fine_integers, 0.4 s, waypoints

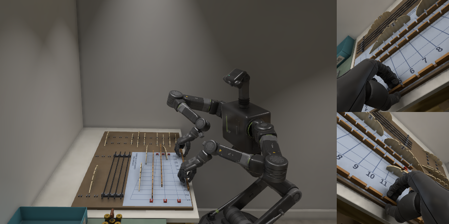R 401 -62 32, 5 -2 -100, 95 -31 6, 14, tips 15 33 124, 24 61 125, 6 61 126, -10 40 66, -21 39 60. L 487 214 32, 6 -2 -100, -95 30 -6, 14, tips 15 -33 124, 24 -61 125, 6 -61 125, -10 -40 66, -21 -39 60. Base. Camera 1047 1429 820, -33 -89 -31, -94 33 4
40063,-6176,3171,25043,18197,499,1366,1502,3258,12412,2368,6113,12531,601,6136,12557,-965,3983,6644,-2084,3900,6000,48709,21416,3179,-18319,25034,-775,1350,1481,-3260,12399,2419,-6116,12530,613,-6105,12477,-988,-4041,6599,-2098,-3868,5991,0,0,0

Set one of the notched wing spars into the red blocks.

40065,-6164,3174,25040,18198,499,103,1511,3828,12415,2375,5360,12545,601,5254,12472,-971,3974,6634,-2060,3903,6013,48703,21426,3188,-18319,25031,-779,240,1486,-3830,12402,2327,-5364,12543,613,-5519,12484,-992,-4050,6601,-2069,-3859,5992,1,4,-1
